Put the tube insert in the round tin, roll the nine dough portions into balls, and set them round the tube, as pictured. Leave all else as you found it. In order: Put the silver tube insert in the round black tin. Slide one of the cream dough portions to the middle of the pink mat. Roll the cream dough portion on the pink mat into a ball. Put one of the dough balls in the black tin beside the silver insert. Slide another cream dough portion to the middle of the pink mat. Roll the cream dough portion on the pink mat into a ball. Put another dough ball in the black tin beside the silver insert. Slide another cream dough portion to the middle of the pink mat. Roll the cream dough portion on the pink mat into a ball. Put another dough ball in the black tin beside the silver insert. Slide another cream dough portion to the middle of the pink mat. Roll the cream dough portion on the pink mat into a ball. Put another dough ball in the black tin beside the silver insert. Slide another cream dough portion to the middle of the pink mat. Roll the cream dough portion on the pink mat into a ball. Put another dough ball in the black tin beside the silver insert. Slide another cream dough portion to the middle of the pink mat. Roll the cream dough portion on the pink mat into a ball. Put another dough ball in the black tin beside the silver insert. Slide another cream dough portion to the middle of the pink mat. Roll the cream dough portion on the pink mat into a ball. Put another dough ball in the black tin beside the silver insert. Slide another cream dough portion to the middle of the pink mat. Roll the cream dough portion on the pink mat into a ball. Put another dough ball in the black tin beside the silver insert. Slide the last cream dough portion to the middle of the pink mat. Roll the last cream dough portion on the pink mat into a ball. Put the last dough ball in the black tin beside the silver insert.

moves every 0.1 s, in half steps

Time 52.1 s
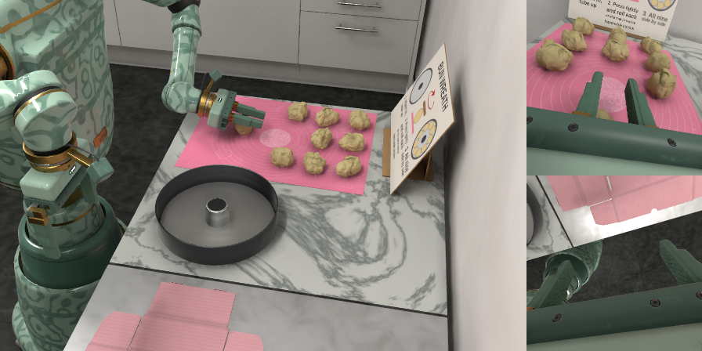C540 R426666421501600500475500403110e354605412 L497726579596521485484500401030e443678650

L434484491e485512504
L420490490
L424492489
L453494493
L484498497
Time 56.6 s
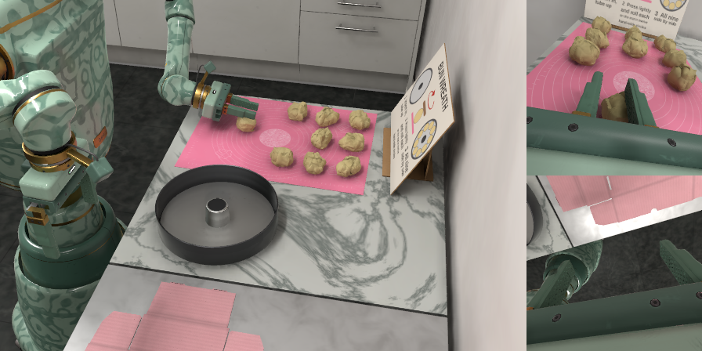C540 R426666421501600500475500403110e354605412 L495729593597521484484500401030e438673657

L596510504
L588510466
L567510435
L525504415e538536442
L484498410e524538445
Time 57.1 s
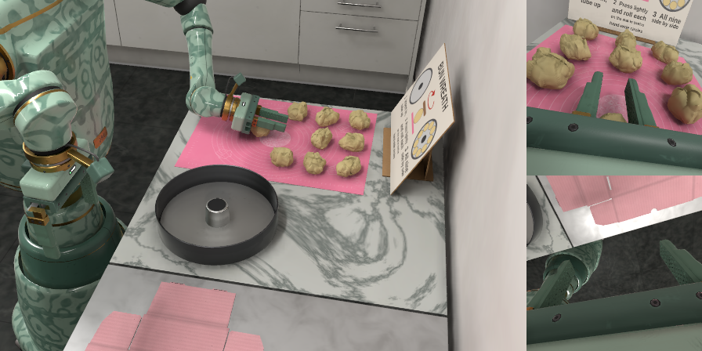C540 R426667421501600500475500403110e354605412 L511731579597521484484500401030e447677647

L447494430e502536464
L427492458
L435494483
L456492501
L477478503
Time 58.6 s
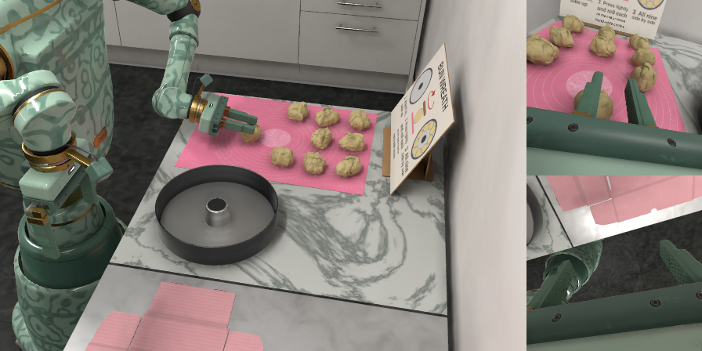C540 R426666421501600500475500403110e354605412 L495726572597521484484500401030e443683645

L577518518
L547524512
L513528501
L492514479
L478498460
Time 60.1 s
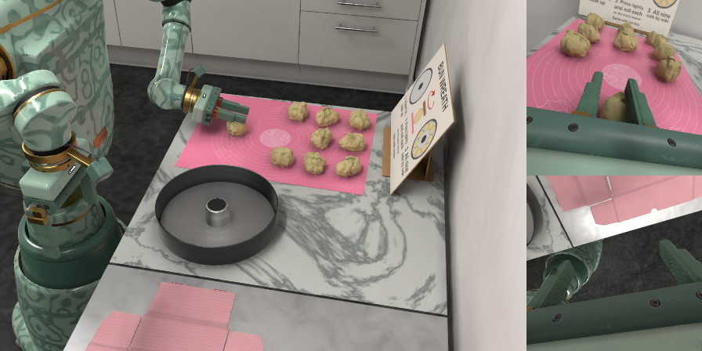C540 R426666421501600500475500403110e354605412 L490729587597521484484500401030e437677655

L592510483
L580510450
L546508422e539534440
L509504408e530542435
L464496417e508546447
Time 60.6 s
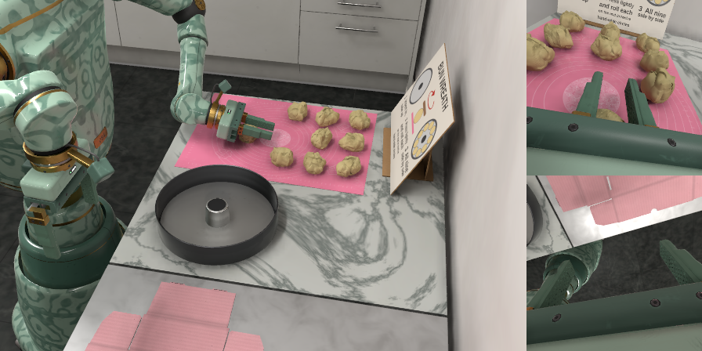C540 R426667421501600500475500403110e354605412 L503731572597521484484500401030e446682643

L426490438e484544465
L407490473e469534491
L401490508e459522515
L413492546e456500542
L437494575e461474560
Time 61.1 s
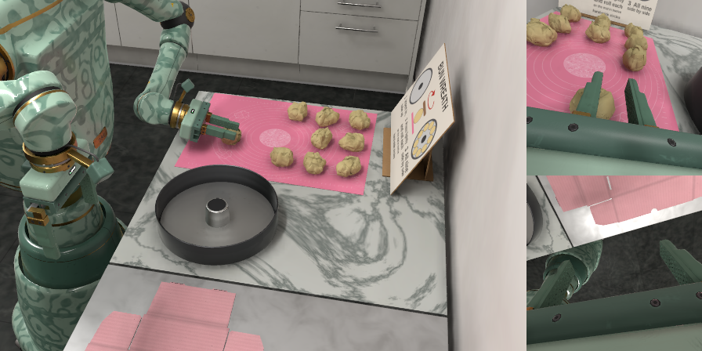C540 R426667421501600500475500403110e354605412 L481729569596522484484500401030e439689643

L481496590e479450565
L522500590
L562504568
L586508537
L594510499
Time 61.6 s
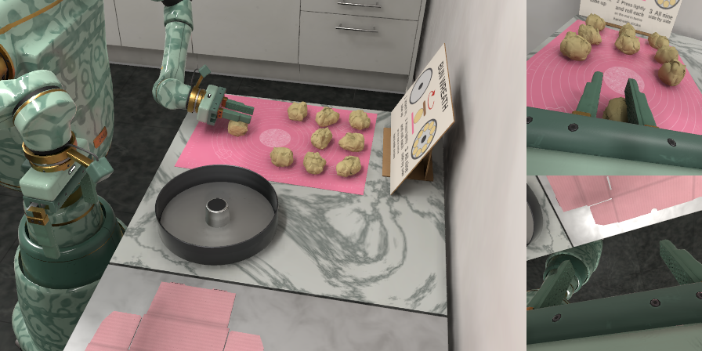C540 R426666421501600500475500403110e354605412 L493729587597521484484500401030e438676655

L587510465
L561510435e541528444
L528510414e537540433
L483500412e516546442
L443490424e495546456
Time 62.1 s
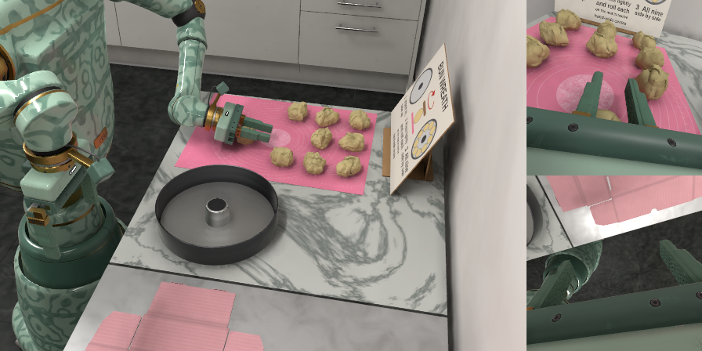C540 R426667421501600500475500403110e354605412 L500731568597521485484500401030e446684642

L415486455e476538479
L400488490e464528504
L407490530
L424492561
L461496586
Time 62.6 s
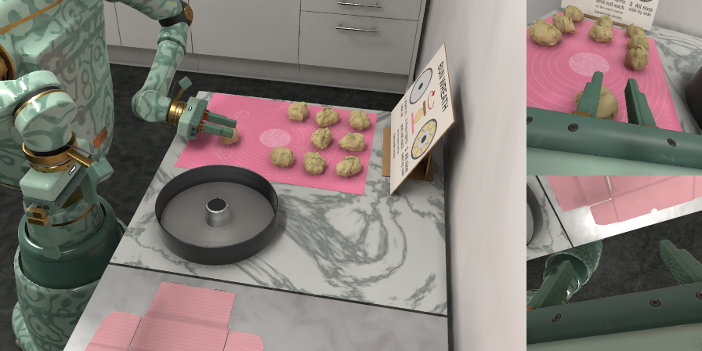C540 R426667421501600500475500403110e354605412 L478728573596521484484500401030e437688645

L501498594
L543504577
L576506550
L589508516e532476496
L582508487e538494477
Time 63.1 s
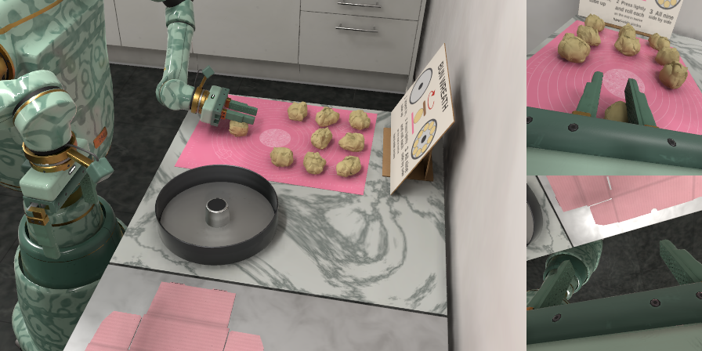C540 R426666421501600500475500403110e354605412 L495729586597521484484500401030e439676654

L557506474
L531500474
L513484484
L497470492
L464472482
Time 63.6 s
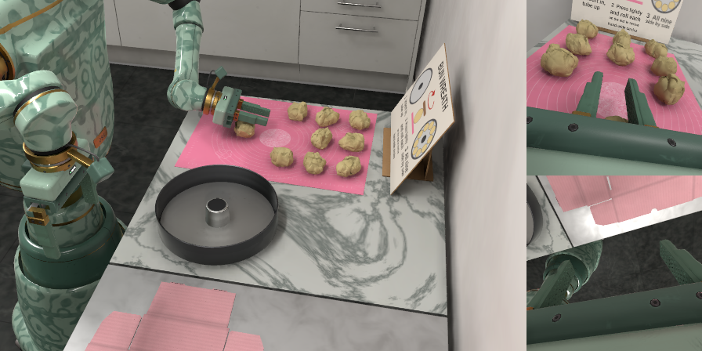C540 R426666421501600500475500403110e354605412 L500726581597521485484500401030e443676651

L432484466
L416492458
L421492460
L452494475
L483498493
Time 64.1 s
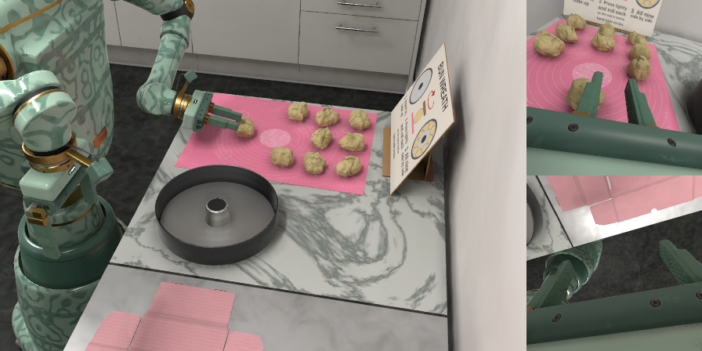C540 R426666421501600500475500403110e354605412 L483724572597521485484500401030e438685648

L498500499
hold
L500500500500500500540
L500500500500500500540
L500500500500500500536
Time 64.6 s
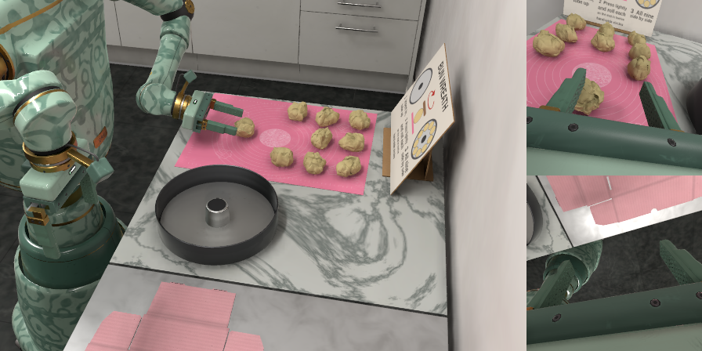C540 R426666421501600500475500403110e354605412 L483724572597521485484500401070e438685647

hold
L499500502501500503500
L507502509503500514500
L514502519505500528500e517462520
L515502522507500535500e520452524
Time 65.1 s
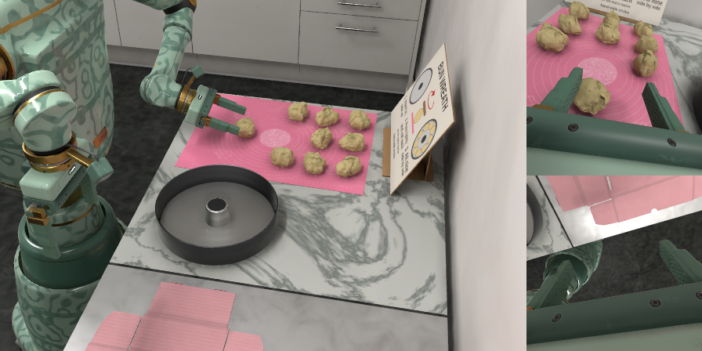C540 R426666421501600500475500403110e354605412 L485725575593535485484500401078e440681650

L513504521506500537500
L512508518504500536500
L510510517504500536500
L509514515507500535500
L506518511507500535500
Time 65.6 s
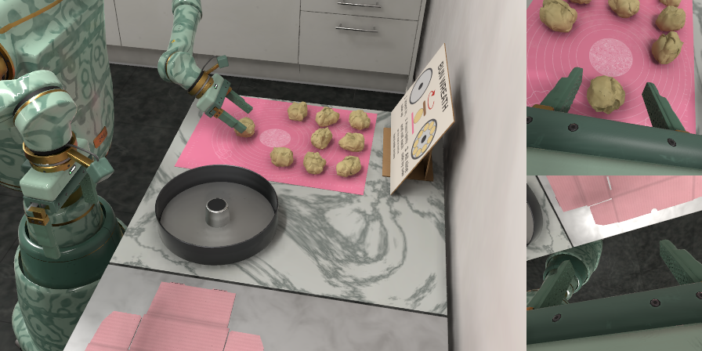C540 R426667421501600500475500403110e354605412 L487728579575565488484500401078e444670655

L503522508506500537500
L500526504506500537500
L499528502507500535500
L500530500507500535500
L499530502507500535500
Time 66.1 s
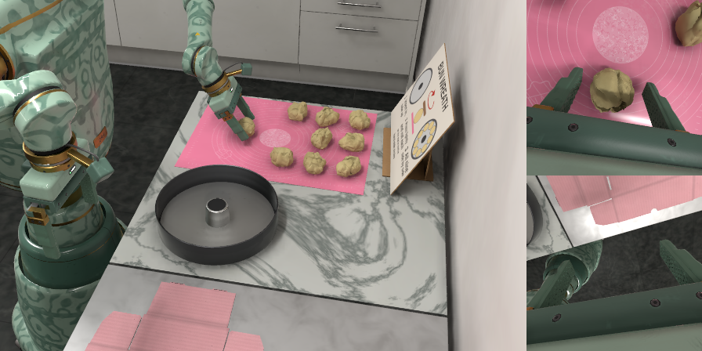C540 R426666421501600500475500403110e354605412 L488736580549587492484500401078e448666653

L497526501504500532500
L498514499502500520500
hold
hold
hold
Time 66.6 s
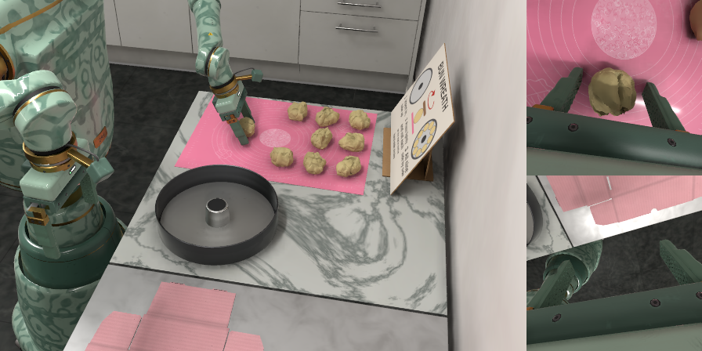C540 R426666421501600500475500403110e354605412 L488738580538592494484500401078e451666651

L499500502500500500464
hold
hold
hold
L499486491
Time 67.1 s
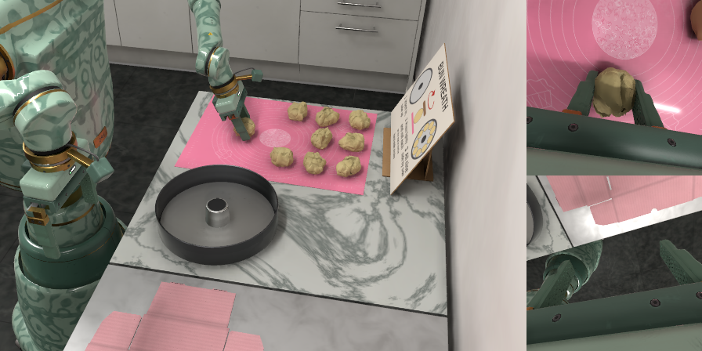C540 R426666421501600500475500403110e354605412 L488739581538592494484500401042e451665651

L501464478
L505446459
L508438436
L509440417
L510450406e560498415
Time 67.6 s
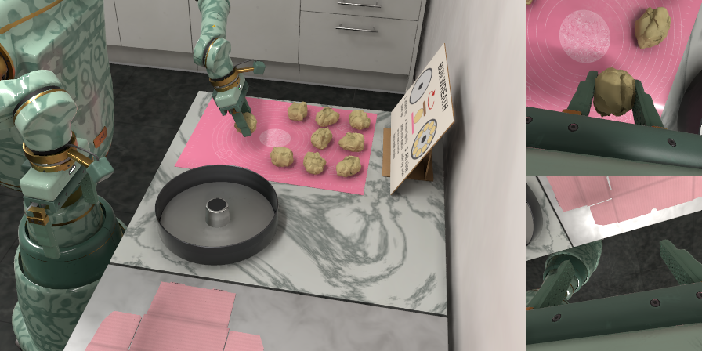C540 R426666421501600500475500403110e354605412 L489724564538592493484500401042e460665642

L510466400
L510482395
L509492393
L509494393
L509494393
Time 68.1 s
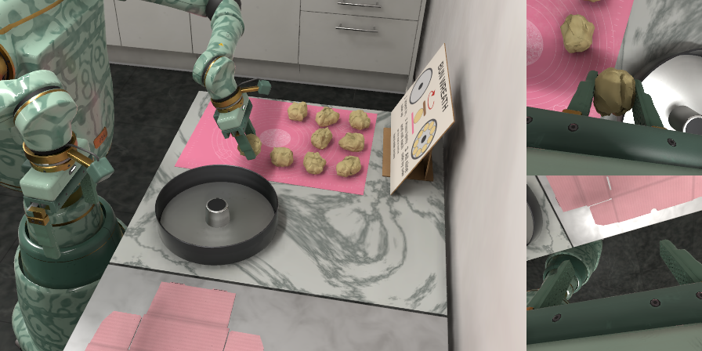C540 R426666421501600500475500403110e354605412 L492720535538592494484500401042e472666614

L511494394
L511496394499500497500
L511496394
L509512404
L507542423
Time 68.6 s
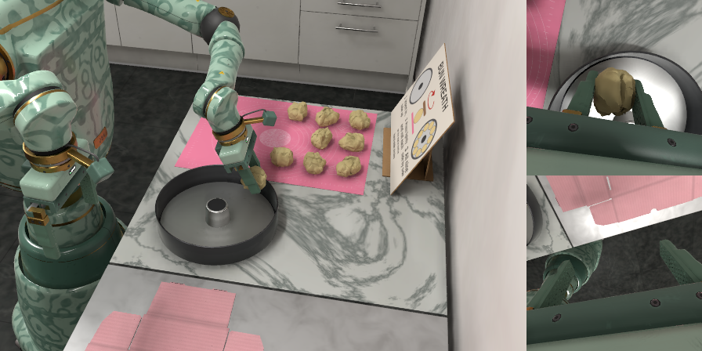C540 R426667421501600500475500403110e354605412 L495722507538592495484501401042e472667585

L505562452
L502566481
L501554498
L500538504
L500522504
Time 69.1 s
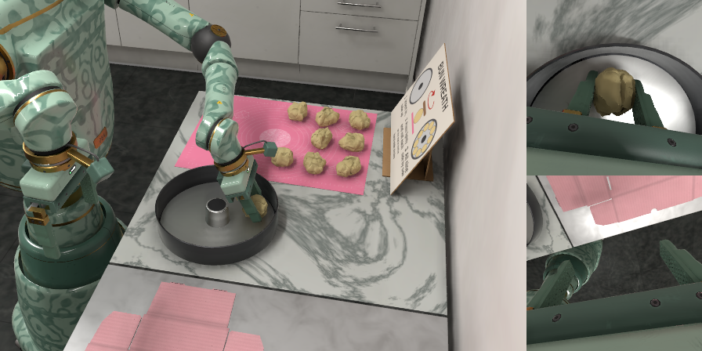C540 R426666421501600500475500403110e354605412 L495736503538592494484500401042e467673577

L499508502
hold
hold
L499500502500500500514
hold
hold
